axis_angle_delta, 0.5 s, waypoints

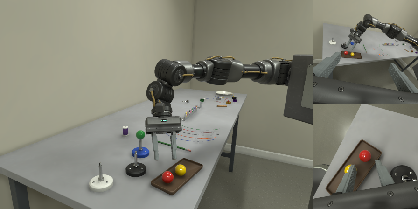R 738 -110 920, 13 52 -85, 97 -24 0, 44. L 571 273 1206, 16 -94 -30, -97 -21 12, 110. Camera 991 414 1225, -38 -89 -24, -92 39 1

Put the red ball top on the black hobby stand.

right position: 0.9 3.4 -4.5; rotation: -0.32 0.08 -0.95 2.3
left position: 0.0 0.1 0.0
